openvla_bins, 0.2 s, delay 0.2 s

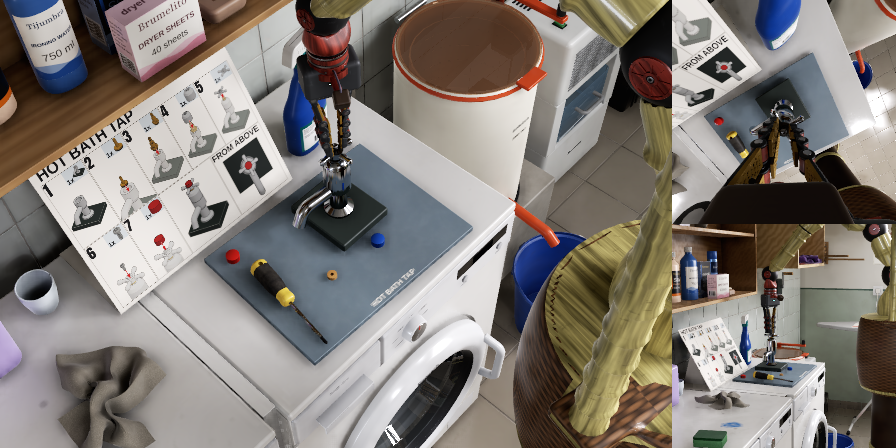R -3 -145 1471, 5 61 79, 96 -26 14, 16. Camera 1296, -5 -61 -79

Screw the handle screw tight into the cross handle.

127 129 128 125 82 70 30
